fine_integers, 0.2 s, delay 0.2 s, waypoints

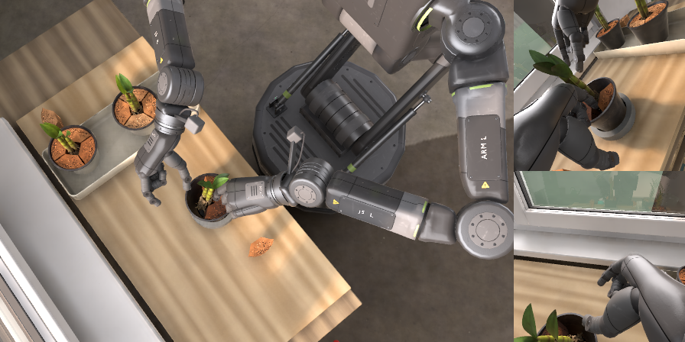R 580 57 146, 13 59 -80, 99 -14 6, 33, tips 16 13 124, 15 79 125, 6 43 74, -10 40 66, -21 39 60. L 471 135 81, 14 -14 -98, -80 57 -19, 51, tips 15 -2 124, 15 -92 126, 6 -44 74, -10 -40 66, -21 -39 60. Base. Camera 617 386 1239, -18 -23 -96, -78 62 0
58041,5713,14624,-19960,-17725,-7194,3309,1565,1310,12447,1514,7894,12526,638,4344,7421,-976,3989,6603,-2118,3939,5956,47126,13496,8077,-14074,27253,-2910,5091,1502,-212,12441,1518,-9229,12556,633,-4376,7386,-1008,-4015,6603,-2137,-3906,5966,0,0,0

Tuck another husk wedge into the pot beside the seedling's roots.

58045,5171,15017,-19987,-17570,-7257,3289,1526,1397,12445,1516,7910,12528,640,4345,7431,-982,3988,6606,-2093,3942,5967,47126,13496,8877,-14099,27334,-2691,5138,1509,-193,12447,1466,-9105,12580,560,-4375,7399,-948,-3940,6526,-2058,-3857,5918,-9,11,-1
